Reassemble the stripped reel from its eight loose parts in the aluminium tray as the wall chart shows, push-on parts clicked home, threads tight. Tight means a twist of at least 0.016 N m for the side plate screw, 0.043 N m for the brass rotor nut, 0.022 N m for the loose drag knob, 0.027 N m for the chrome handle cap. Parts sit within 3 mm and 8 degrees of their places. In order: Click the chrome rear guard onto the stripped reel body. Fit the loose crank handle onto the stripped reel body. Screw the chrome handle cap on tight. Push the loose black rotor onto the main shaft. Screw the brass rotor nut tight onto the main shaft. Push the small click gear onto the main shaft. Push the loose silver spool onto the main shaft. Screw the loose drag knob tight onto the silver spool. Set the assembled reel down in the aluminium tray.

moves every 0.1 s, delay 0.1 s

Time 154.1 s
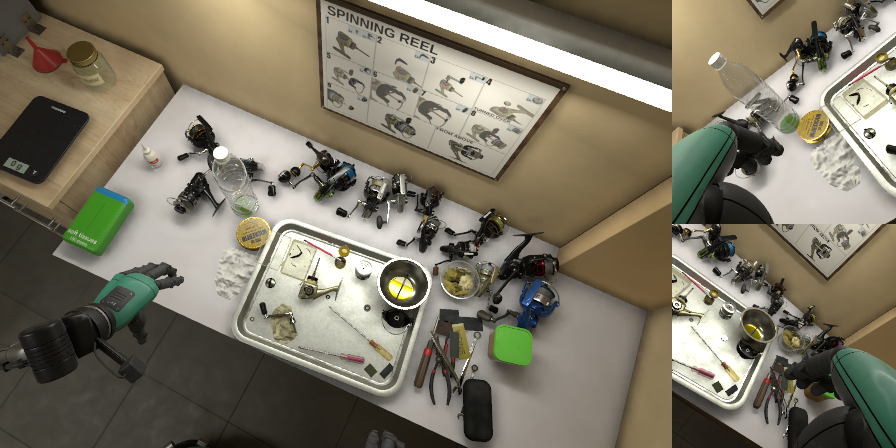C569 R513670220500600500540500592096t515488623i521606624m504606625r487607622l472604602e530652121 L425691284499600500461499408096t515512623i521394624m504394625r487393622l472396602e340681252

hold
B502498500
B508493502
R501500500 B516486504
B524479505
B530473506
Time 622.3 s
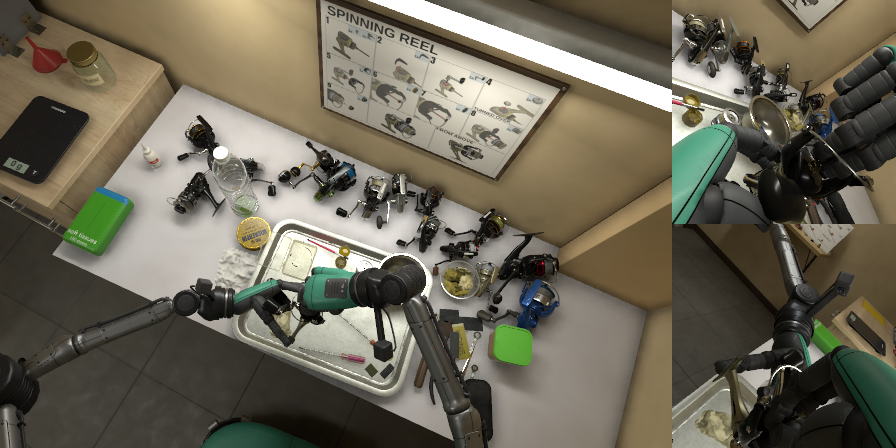C569 R496704287478597498405479523000t514546623i523550624m505547623r490540560l479540554e559678208 L486716282580514442445477419084t515505625i523409626m505403626r490457556l478458551e361693249

R499499499494531500500t502510496i500498499l500501498e519492480
R499499499493531500500r500501498l500501498
R499499499494529500500i499496498m500497498
R499500499496519501500i499496499r499501499l500501499
hold
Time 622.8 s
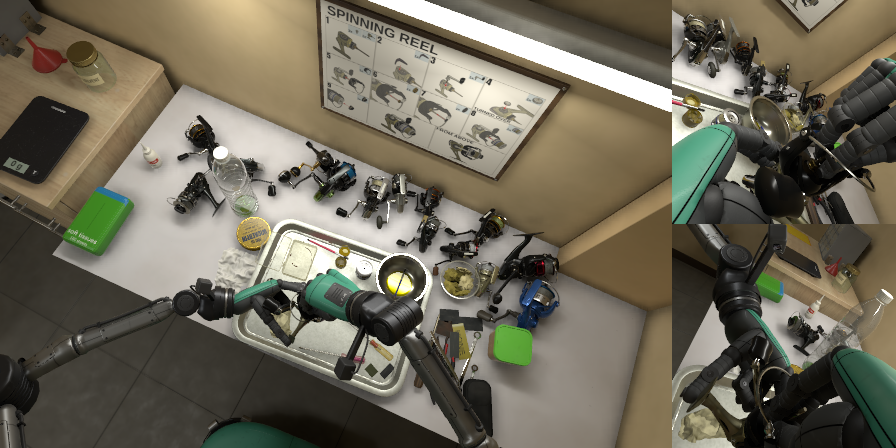C569 R495704286477597499429484569000t516547623i524551624m505547623r490541557l478541551e566674200 L486715282580514442446477419084t515505625i523409626m505403626r490457556l478458551e361693249

Rr499501499
Rr500501499 Lt501460500
R500499500
Rt501507497i498496498m500498499r500501500
Rt500500499i499500499m501503500r500498502l501499503
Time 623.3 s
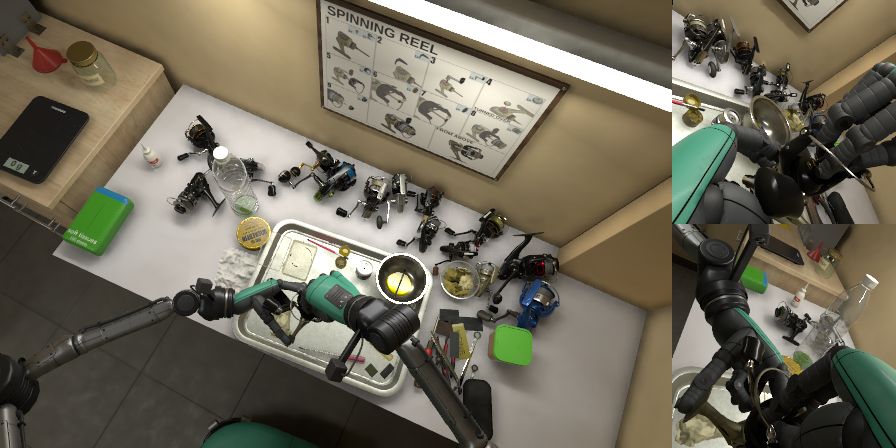C569 R495704286477597499431484571000t516546623i524552625m505547623r490542556l478542551e566674200 L486716282580514442446477419084t515505625i523409626m505403626r490457556l478458551e361693249

R500499500500500499500t499492501i500504500m501509502r500498505l501498507
Rt499490502i500506501m501510502r500498509l500498505 Lt500460500m501519499
Rt498490502
Rm500505501l500500502
Rt500498500m500501500r500500502
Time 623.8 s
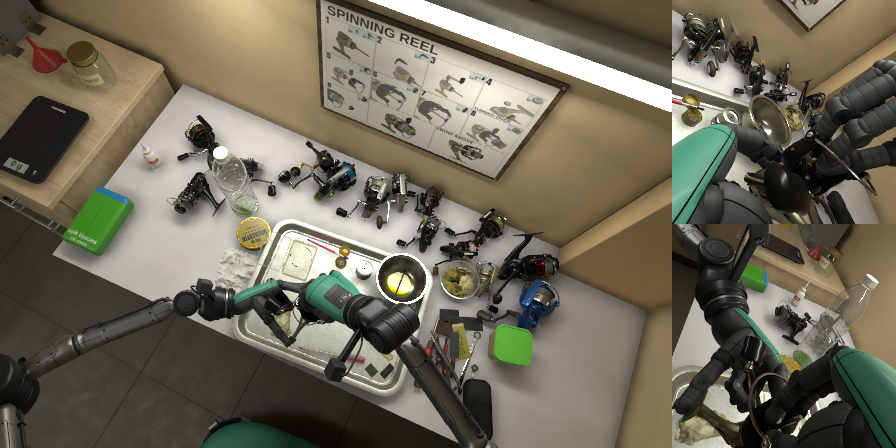C569 R495704287478597499431485571006t515536624i523557625m506557625r490540565l478539557e566673201 L486716282580514442445477420084t514505625i523409626m505403626r490457556l478458551e361693250

R500499500
R500498500501494500500l501500501
R501497500504482500500
R501497500506473501500
R501498500507469501500l500500501
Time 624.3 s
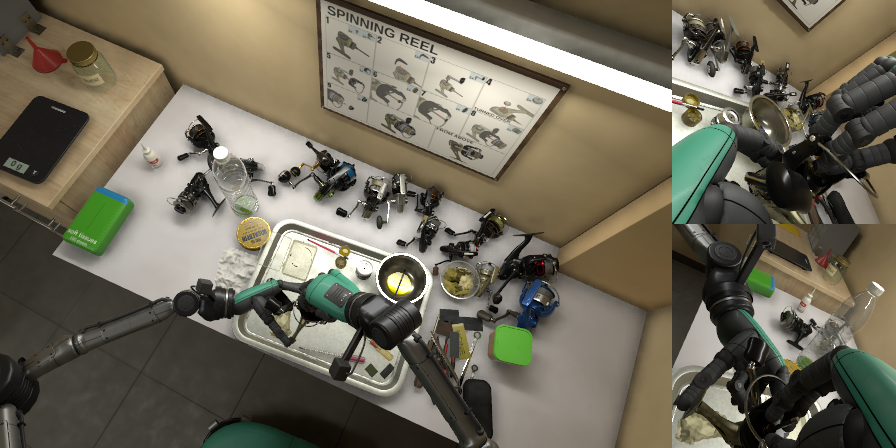C569 R496703287478597499421483559007t515536624i523558625m506558625r490540566l479540559e564676203 L486716282580514442445477420084t514505625i523409626m506403626r490457556l478458551e361692250

R500499500507469500500e484504518
R500500500507469500500
R499500500507469500500
R499500500507469500500
R500500500507468500500
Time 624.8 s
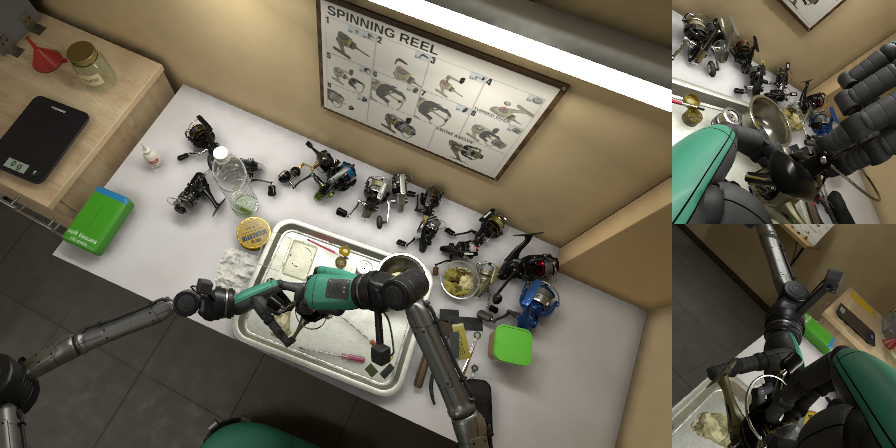C569 R496703287477597499403477508007t515536624i523558625m506558625r490540566l479540560e554677213 L486716282580514442445477420084t514505625i523409626m506403626r490457556l478458551e361693250

R500499500507468500500
R500499500507469500500e470487521
R499499500507469499500
R500499500506475499500 Lt503460500
hold
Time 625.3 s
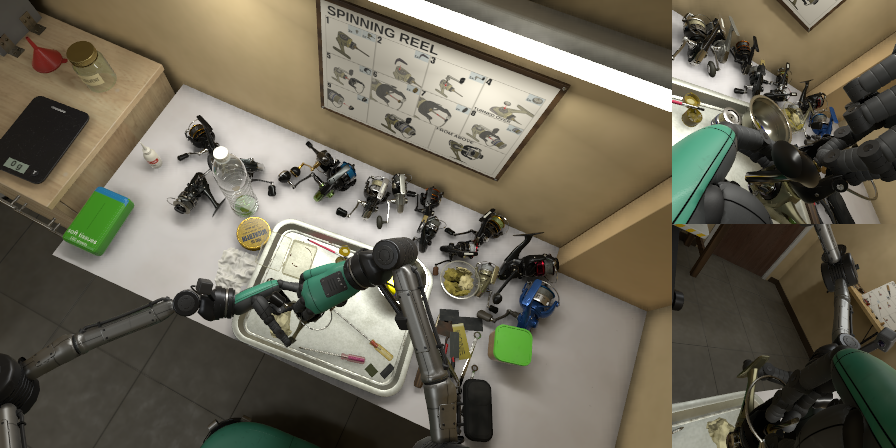C569 R496703287477597499414479454007t515536624i523558625m506558625r490540566l479540560e539673223 L486716282580514442445477420084t514505625i523409626m506403626r490457556l478458551e361693250

hold
hold
hold
R499503500
R498506500t500502500i501497500m500498500
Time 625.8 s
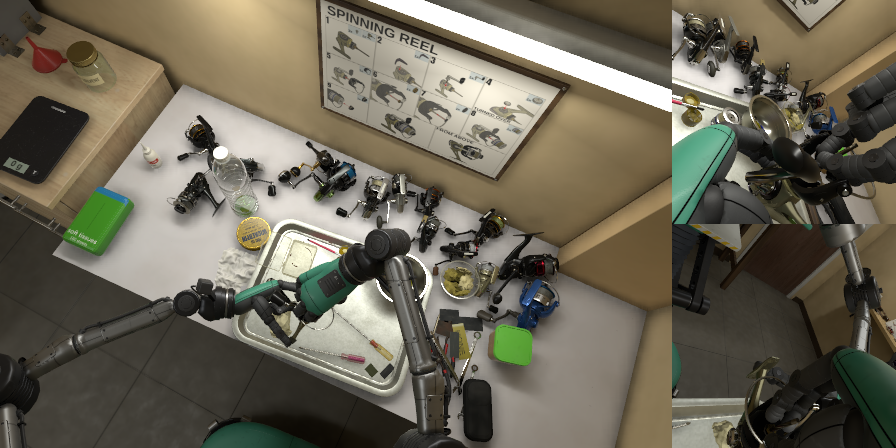C569 R496703287477597499417480448007t515536624i523558625m506558625r490540566l479540560e538672223 L486716282580514442445477420084t514505625i523409626m506403626r490457556l478458551e361693250

Rt500504500i501495500m500495500
R500502499t500504500i500494500
Rt500504500i500497500m500495500
Rt500501500i499498499m500499500
Rt501506498i499496498m500497498r500500499l500500499
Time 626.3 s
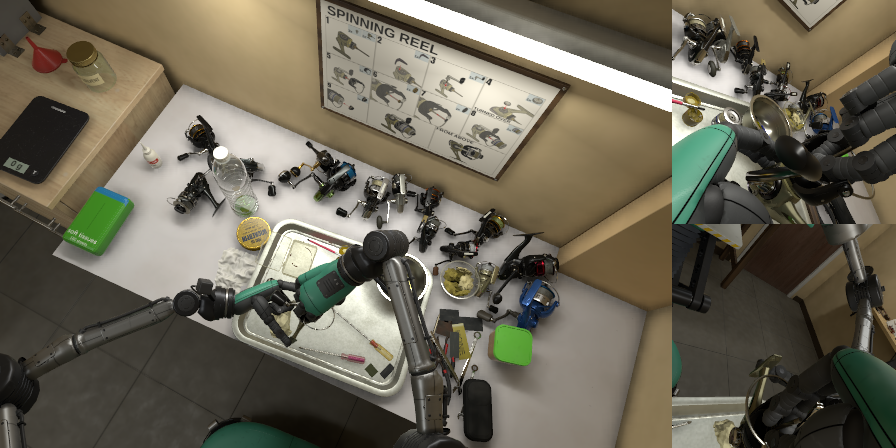C569 R495705286477597499417480448000t515539624i524553626m506553626r490540566l479540560e538673223 L486716282580514442445477420084t514505625i523409626m505403626r490457556l478458551e361692250

Rr500500497l500500498
Rt500507498i499495499m499496498
R499500500500499500500t500506498r500500497l501500498
Rr500501498
Rt501506498m500497499l500500498 Lt504460500
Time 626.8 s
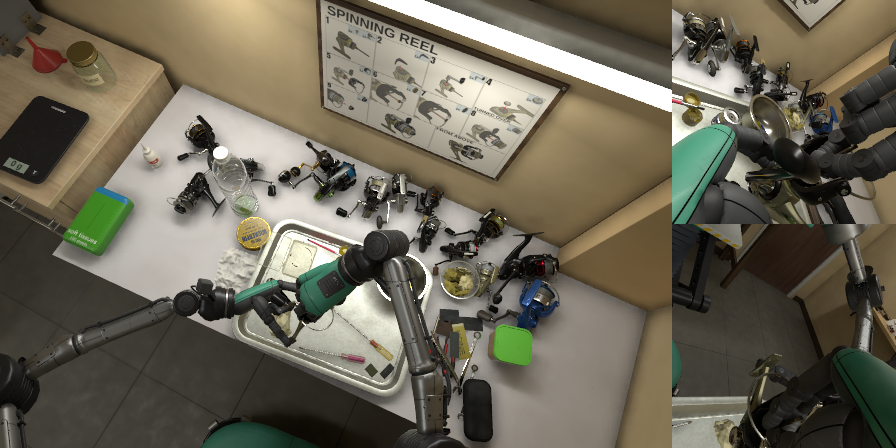C569 R495705287477597499417480448000t515542623i523549625m506551624r490540563l479540557e538673223 L486716282580514442445477420084t513505625i523409626m505403626r490457556l478458551e361693250

Rt501506498i499498499r500501498
Rt501507497m500498499r500501498l500501498
Rt501508497i499498499m500498499r500501498
R499500499500501500500t501509497i499497499m500497499r500501498
R499500499498506500500t501510496l500500499
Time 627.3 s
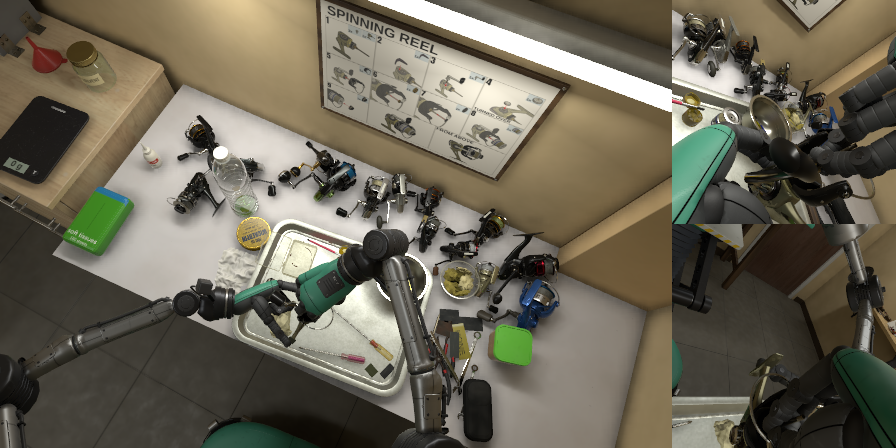C569 R495705287477597499417480448000t515543623i523548624m506549624r490541560l479541555e538673223 L486716282580514442445477420084t513505625i523409626m505403626r490457556l478458551e361693250

R500500499497513500500t502511496i499496498m500496498r500500498l500500498
R500500499496517500500t502512496i499495498 Lt505460500m500519498
R500500499496518500500t502513495m500495497r500501498
R499500499496518501500t503513494i499494497l500501499
R499500499496518501500t503514494i498493497m500495497e520505486
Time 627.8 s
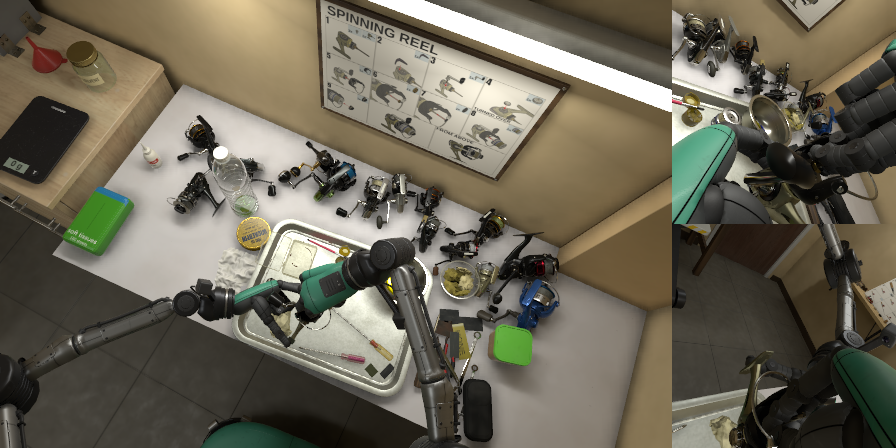C569 R496705287478597498407478470000t514545623i523548624m506548623r490542558l478541553e546676219 L486716282580514442445477420084t514506625i523410626m505403626r490457556l478458551e361693249

R499500498496518500500t503515494r499501499l500501499
R499500498496518500500
R499500499496518500500t503514494r500500499
R499500499496518501500m499495498r500500499
R499500499496519501500t503514494
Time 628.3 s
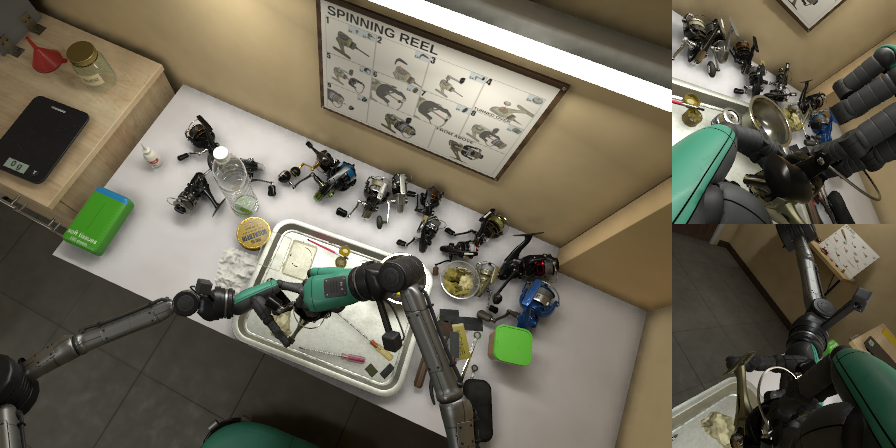C569 R496705287478597498403478502000t515546623i524548625m506548623r490543556l478542552e554678213 L486716282580514442445477419084t514506625i523409626m505403626r490457556l478458551e361693249

R499500499496519500500
R499499499496518500500e514497487
R499500499496518500500
R499500499497518500500
R499500499497518500500t502513495i498493497m500496498
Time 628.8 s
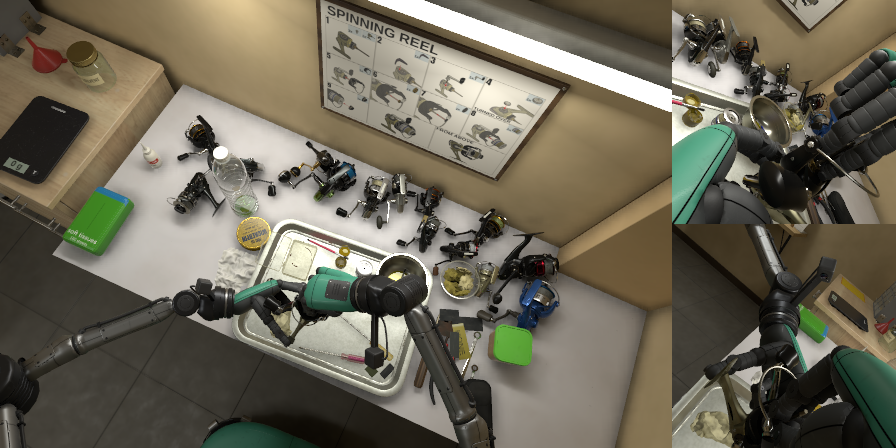C569 R496705287477597498408479534000t515546623i524549625m506547623r490543556l478542551e561677206 L486716282580514442445477419084t515506625i523409626m505403626r490457556l478458551e361693249

R499499499496517500500t501507497i498495498m500499499
R499500499496517500500t501502499i499498499m500501500r500499502l501499501
R499500500496517500500r500499503l501499502
R500500500496518500500i499497499m500500501r500499504l501499503
R499500500496518500500r500499503e507490492
